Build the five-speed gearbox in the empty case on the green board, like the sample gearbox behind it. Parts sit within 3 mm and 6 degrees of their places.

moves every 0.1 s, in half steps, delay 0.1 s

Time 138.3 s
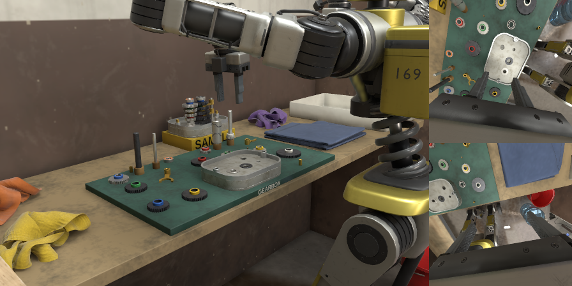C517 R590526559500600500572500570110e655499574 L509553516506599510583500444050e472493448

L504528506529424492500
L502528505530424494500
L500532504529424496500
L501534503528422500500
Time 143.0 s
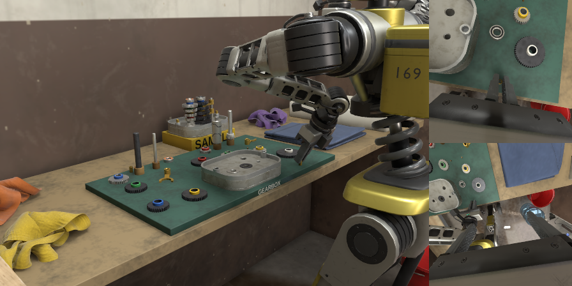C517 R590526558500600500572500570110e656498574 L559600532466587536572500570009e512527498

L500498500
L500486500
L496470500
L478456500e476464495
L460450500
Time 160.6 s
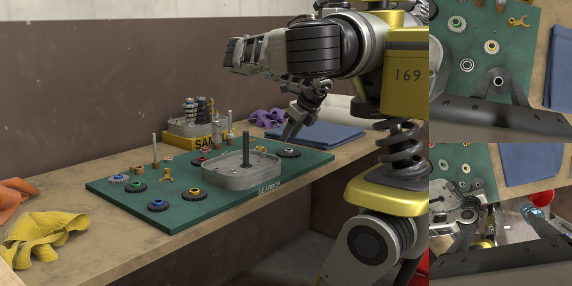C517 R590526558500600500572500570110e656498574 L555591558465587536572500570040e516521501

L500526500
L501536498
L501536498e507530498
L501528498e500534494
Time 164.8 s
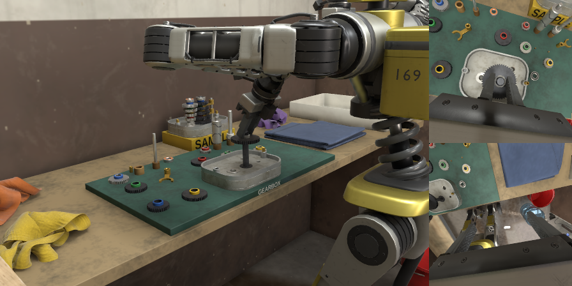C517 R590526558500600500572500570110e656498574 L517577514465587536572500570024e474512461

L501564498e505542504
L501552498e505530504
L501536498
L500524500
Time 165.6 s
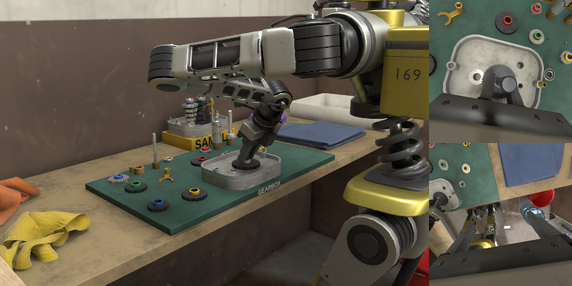C517 R590526558500600500572500570110e656498574 L517592514465587536572500570024e475523463

hold
L500502500500500500510
L500502500500500500508
hold
L500500500
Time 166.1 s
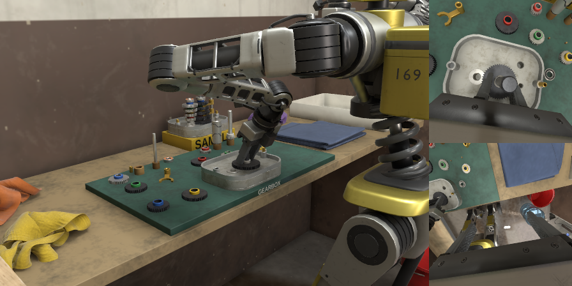C517 R590526558500600500572500570110e656498574 L517593514465587536572500570032e475523463

L500488500
L500470500
L500444500
L500420500
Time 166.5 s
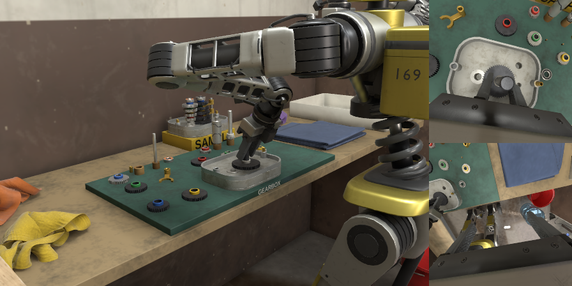C517 R590526558500600500572500570110e656498574 L517588514465587536572500570032e475522462

L500412500e494442498
L500418500
L498434512
L497452531500502500500
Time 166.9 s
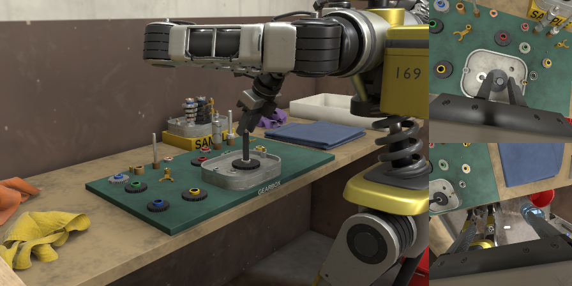C517 R590526558500600500572500570110e656498574 L518571514465587536572500570032e474511461

L493466557500510500500
L491476584500518500500
L489484596500526500500
L490490599500534500500
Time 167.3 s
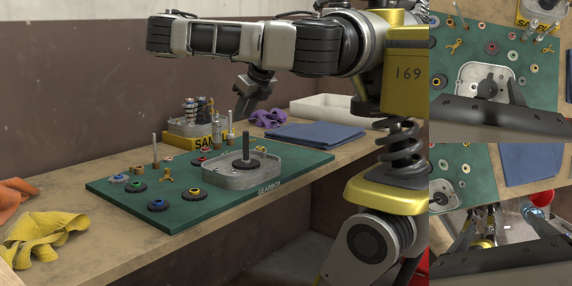C517 R590526558500600500572500570110e656498574 L516564528469587539578500563032e475507464

L490494593500538500500
L491496584502538501500
L493498581502538501500e512500519
L494500579500538500500
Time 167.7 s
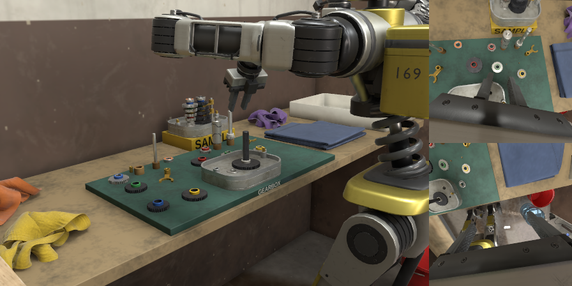C517 R590526558500600500572500570110e656498574 L514563547480587546592500540032e477507468

L494500579500538500500
L494502579502538501500
L492504583502538501500
L492504589500538500500
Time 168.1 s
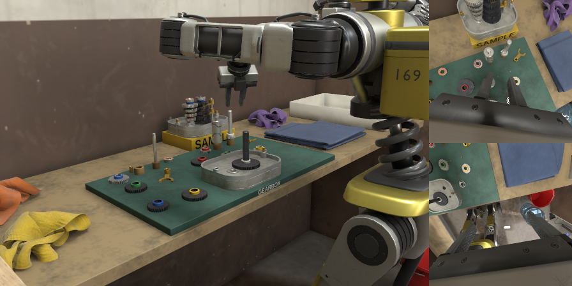C517 R590526558500600500572500570110e655498574 L513563562491587549599500517032e481508473

L490508595500534500500
L491510597502528501500
L491516584502520501500
L493522564500512500500
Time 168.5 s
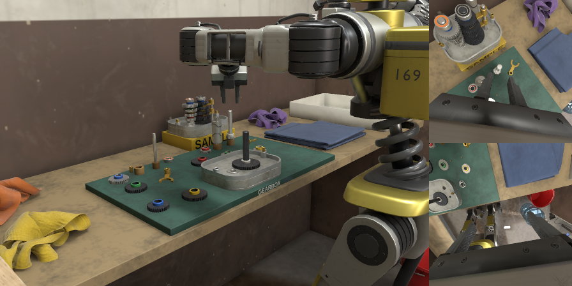C517 R590526558500600500572500570110e655498574 L511564584505587550600500491032e490513485

L496520539
L500514517
L499506504502500501500
hold
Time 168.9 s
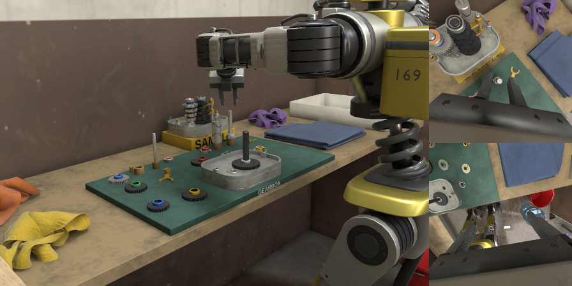C517 R590526558500600500572500570110e655498574 L510568591507587549599500487032e499517492

hold
hold
L503518499
L504536500
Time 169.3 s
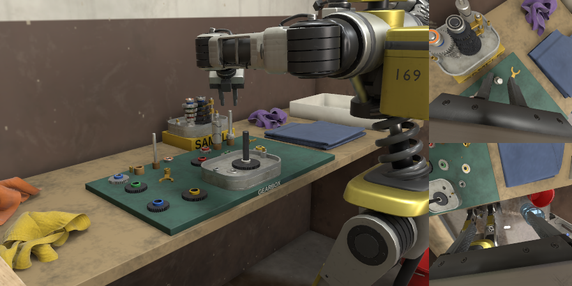C517 R590526558500600500572500570110e655498574 L510568591507587550599500487032e499517492

L504548501
L501548503
L500540500
L500524500
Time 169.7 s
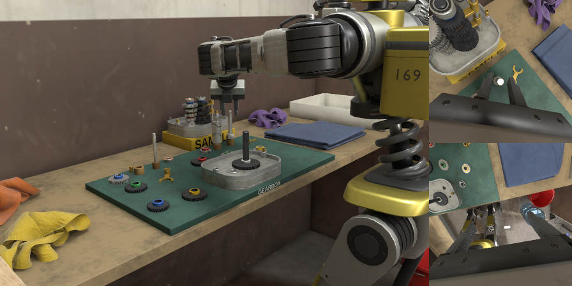C517 R590526558500600500572500570110e655498574 L511578591507587549599500487032e500522492

L501512498
hold
hold
hold
L499498502500500500468
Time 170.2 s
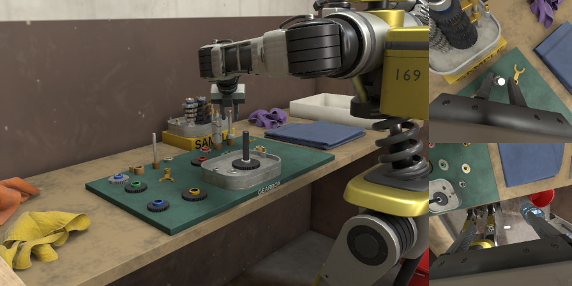C517 R590526558500600500572500570110e655498574 L511580591506587550599500487032e501524492

hold
hold
hold
L500488500
L500470500
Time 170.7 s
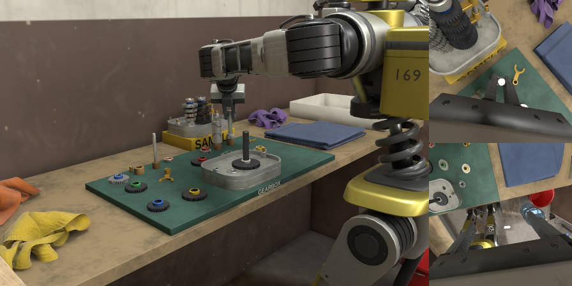C517 R590526558500600500572500570110e655498574 L511580591506587549599500487014e501523493

L499456491
L500452477
L499458452
L498466422
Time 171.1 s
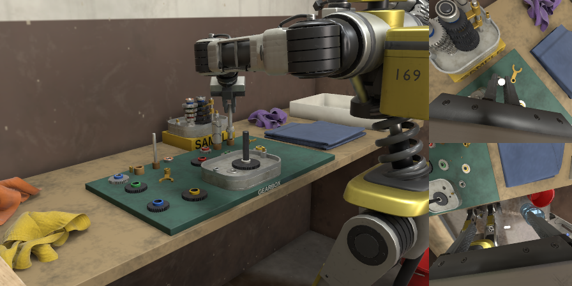C517 R590526559500600500572500570110e655498574 L511573589506587550599500487014e497519490

L498476399
L499482390
L500486389
L500490389
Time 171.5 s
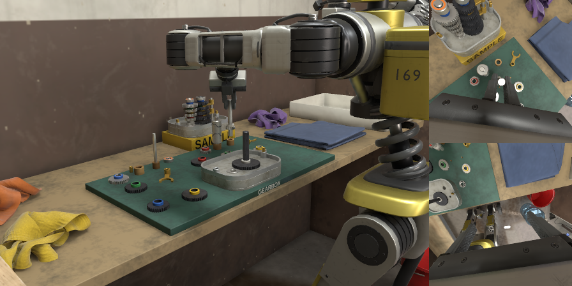C517 R590526558500600500572500570110e656498574 L510567570506586550599500487014e482514475

L500492389
L498494388e461486406
L498494388e470486405
Re500502500 L500494387e477492402
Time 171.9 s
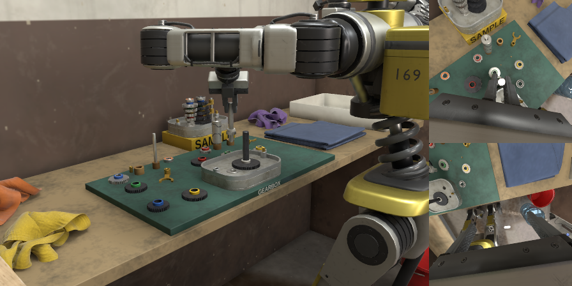C517 R590526559500600500572500570110e656498574 L510565546506587550599500487014e472511456

L500500387e484500402
L497496390e490496396
L499506390
L500510399
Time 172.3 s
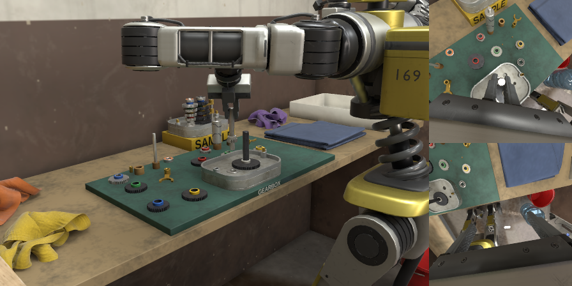C517 R590526558500600500572500570110e656499574 L510564523506586550599500487014e468510434

L499518423
L498528454
L499528480
L500520494
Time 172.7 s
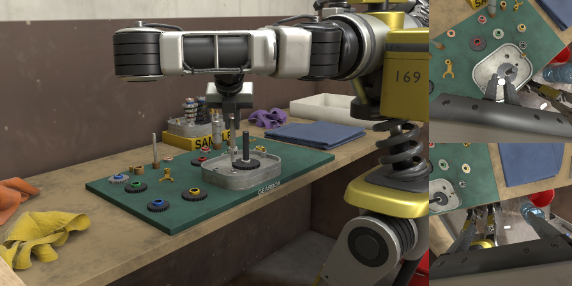C517 R590526558500600500572500570110e655499574 L509568506506587550599500487014e469513418

L501510498
hold
hold
hold
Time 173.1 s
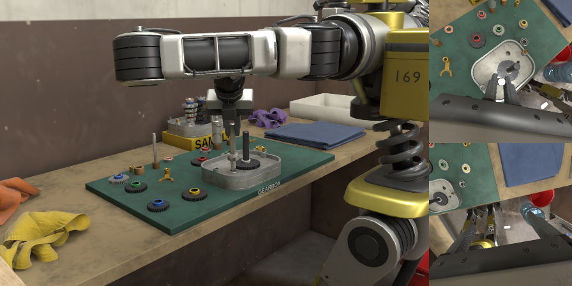C517 R590526558500600500572500570110e655499574 L510571506507587549599500487014e469514417

L500506500
L500514500
L501518498
L500518500
L500518500
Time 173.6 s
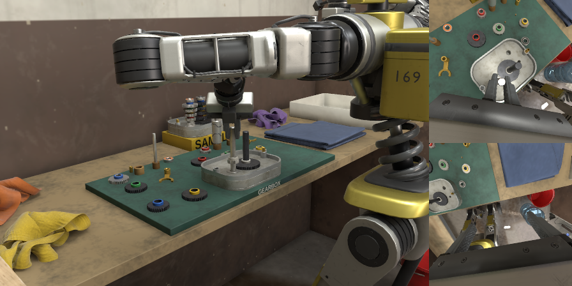C517 R590526558500600500572500570110e655499574 L509573506506587549599500487014e469516417

L500520500
L500518500
L500514500
L500508500
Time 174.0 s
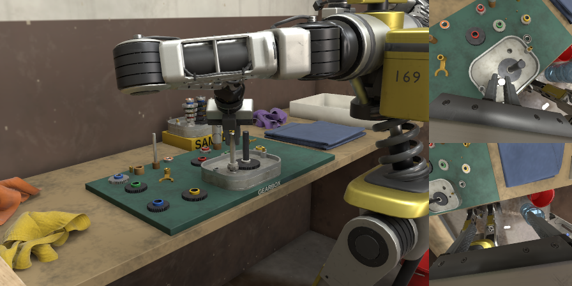C517 R590526558500600500572500570110e655499574 L509578506506587549599500487014e469518417

hold
hold
L500502500500500500510
L500502500500500500508
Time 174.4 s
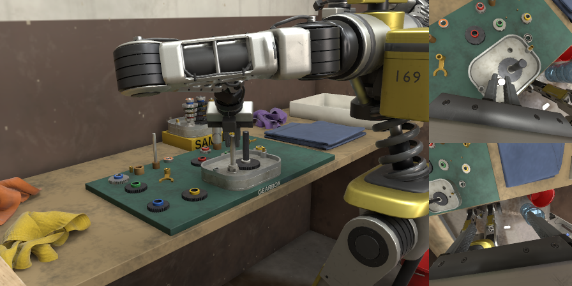C517 R590526558500600500572500570110e655499574 L509579506506587549599500487014e469518418

hold
hold
L501488498e500486500
L501470498
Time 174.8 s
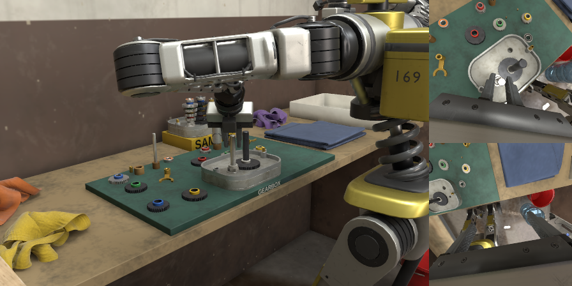C517 R590526558500600500572500570110e655499574 L509579506506587549599500487022e469518418

L497454501
L497446503
L481450510500496500508
L455462523500488500500
